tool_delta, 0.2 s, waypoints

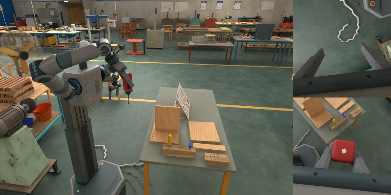R -103 435 1081, 43 86 27, 53 0 -85, 42. L -391 993 2079, -19 97 15, -55 2 -83, 108. Base. Camera 1220, -1 44 90, 100 1 0

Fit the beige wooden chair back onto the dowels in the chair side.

R501500500500500500490 L556471504507494513520 B500500500
